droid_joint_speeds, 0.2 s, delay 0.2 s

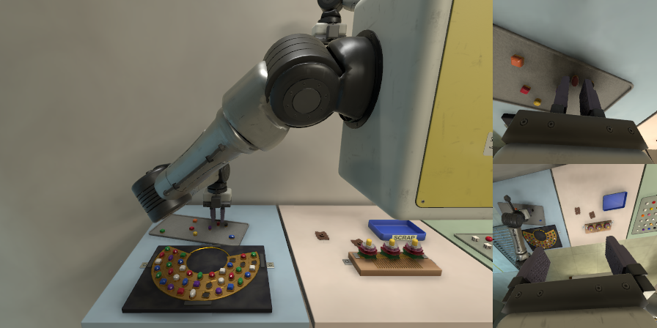R joints 124 4 -99 67 124 -97 63, 525 46 569, 0 0 -100, 0 -100 0, 94. L joints 29 46 -37 84 52 -86 19, 506 399 36, 0 0 -100, -3 -100 0, 21. Torso joints 420. Camera -340 317 456, 97 -2 -25, -2 -100 1

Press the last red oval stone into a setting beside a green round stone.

[0.00, 0.00, 0.00, 0.00, 0.00, 0.00, 0.00, 0.00, -0.01, -0.04, -0.01, -0.07, -0.03, 0.05, 0.01, 0.78, 0.000]
